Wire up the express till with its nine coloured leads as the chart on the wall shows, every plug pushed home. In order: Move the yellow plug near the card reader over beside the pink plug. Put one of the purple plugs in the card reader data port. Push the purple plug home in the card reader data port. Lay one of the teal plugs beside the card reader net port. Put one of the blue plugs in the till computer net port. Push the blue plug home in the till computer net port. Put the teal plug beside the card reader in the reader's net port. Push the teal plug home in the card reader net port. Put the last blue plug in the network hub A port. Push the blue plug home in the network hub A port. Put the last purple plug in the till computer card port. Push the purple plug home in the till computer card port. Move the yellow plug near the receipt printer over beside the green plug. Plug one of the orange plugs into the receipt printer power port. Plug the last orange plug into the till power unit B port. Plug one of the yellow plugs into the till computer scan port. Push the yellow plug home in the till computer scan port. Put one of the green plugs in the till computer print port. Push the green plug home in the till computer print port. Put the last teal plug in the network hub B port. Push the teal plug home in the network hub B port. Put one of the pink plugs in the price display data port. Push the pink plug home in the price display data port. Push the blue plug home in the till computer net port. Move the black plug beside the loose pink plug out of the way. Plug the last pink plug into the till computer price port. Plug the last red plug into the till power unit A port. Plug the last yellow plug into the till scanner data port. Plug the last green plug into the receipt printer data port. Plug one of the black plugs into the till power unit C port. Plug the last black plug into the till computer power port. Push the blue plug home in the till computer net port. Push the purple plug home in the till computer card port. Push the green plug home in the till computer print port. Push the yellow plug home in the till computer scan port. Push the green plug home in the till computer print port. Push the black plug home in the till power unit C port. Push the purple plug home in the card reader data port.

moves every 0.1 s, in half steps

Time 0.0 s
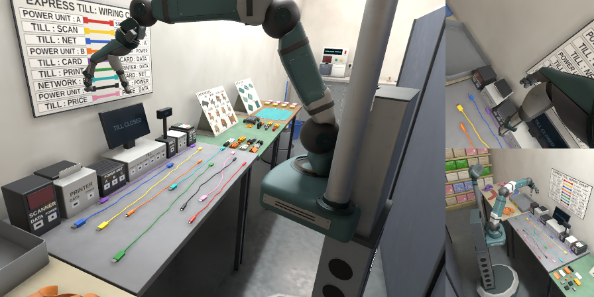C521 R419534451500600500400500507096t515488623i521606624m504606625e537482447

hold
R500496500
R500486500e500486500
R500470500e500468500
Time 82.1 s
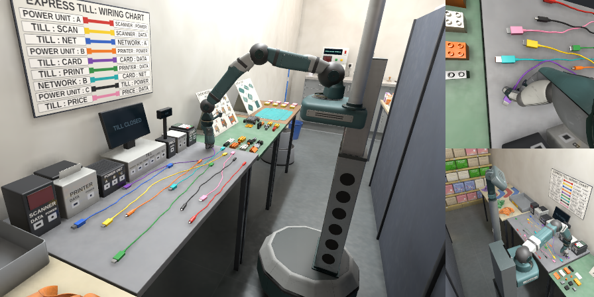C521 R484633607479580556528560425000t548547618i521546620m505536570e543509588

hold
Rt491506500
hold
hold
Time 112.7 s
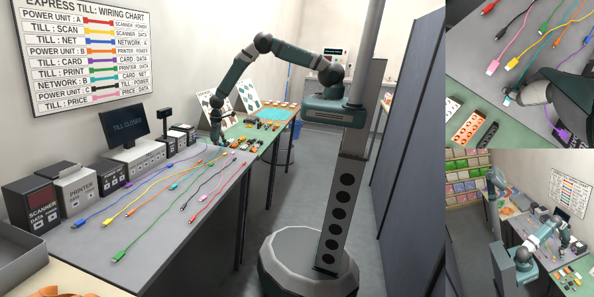C521 R503627604527580554464560429000t549546618i521547621m505536570e547496589

R518482539500492500500
R527474557500486500500
R529470567500482500500
R526470564500480502500
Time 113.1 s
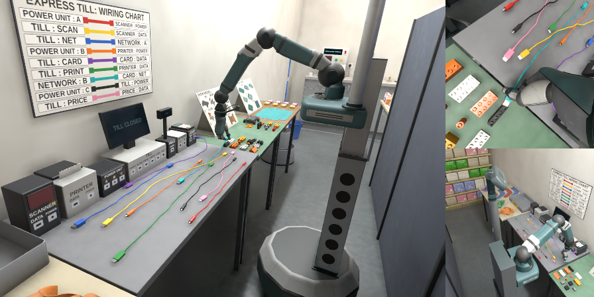C521 R508621616520580557472560425000t549546618i521547621m505536570e550491595

R519474551500478502500
R501480529500470502500
R484484508502462501500
R468486487503452503500
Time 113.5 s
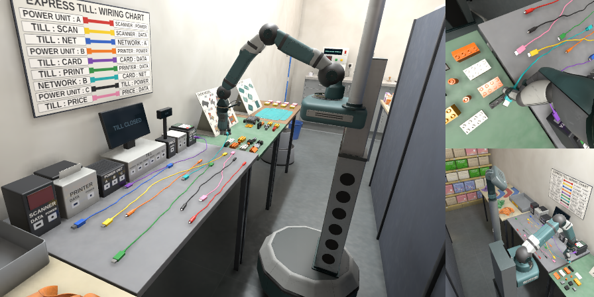C521 R506617621504579561490561421000t549546618i521547621m505536570e553486598

R456488474503446505500
R449490468503440505500
R447492468505436505500
R444492467505434505500
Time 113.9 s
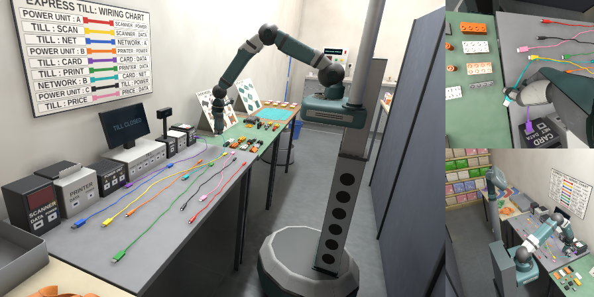C521 R494615615474577558523563426000t549546618i521547621m505536570e552487593

R442494465505436505500
R436502460505438505500
R434510457505440505500
R438512460505446505500
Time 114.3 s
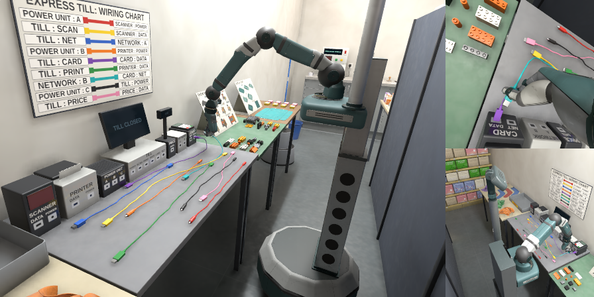C521 R479616605448574543551567446000t549546618i521547621m505536570e549491588

R447514468505456505500
R456522480503470503500
R465532492502482501500
R475536500
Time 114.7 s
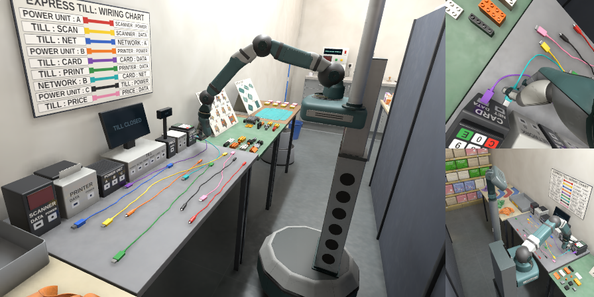C521 R470621602439572533560569459000t549546618i521547621m505536570e545499585

R483534504500498502500
R491520504
hold
hold
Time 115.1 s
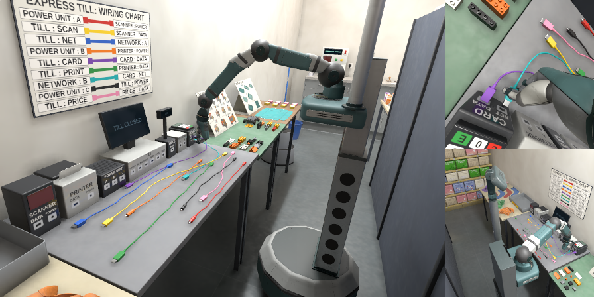C521 R468625602439572533559569459000t549546618i521547621m505536570e544504586

hold
hold
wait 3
Rt484512496i499496498
Ri499495497
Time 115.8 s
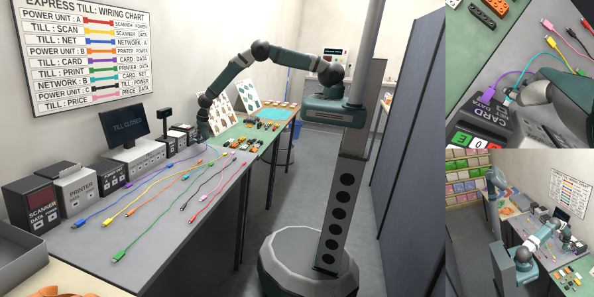C521 R468625602439572533559569459000t548547618i521547621m505536570e544504586

Ri499493496
Ri500490494
Ri500488494
hold
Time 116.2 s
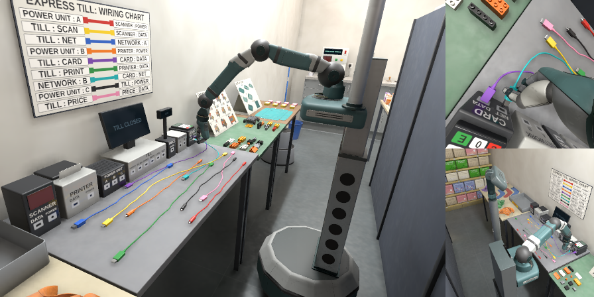C521 R468625602439572533559569459000t548546617i523548621m505536570e544504586

hold
hold
hold
hold
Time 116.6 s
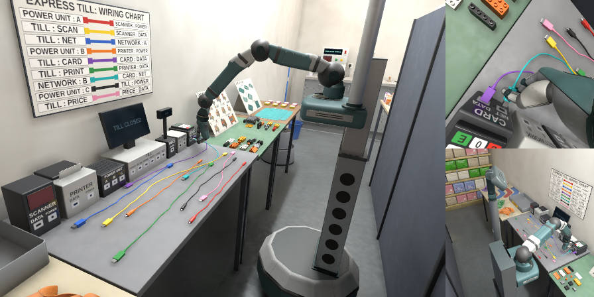C521 R468625602439572533559569459000t549544617i523546620m505536570e544504586

hold
hold
Rt480501505
hold
hold
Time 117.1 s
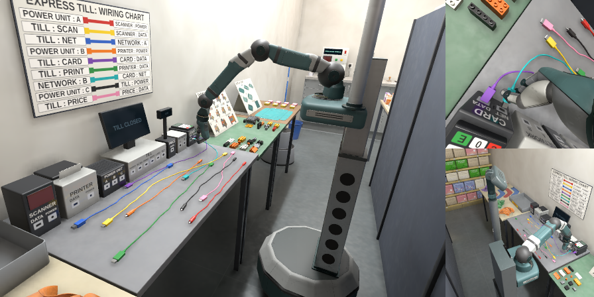C521 R468625602439572533559569459000t548539620i522542618m505536570e544504586

Rt483508501i499498499
Rt484511500i502503502
Rt484510501i502504503
hold
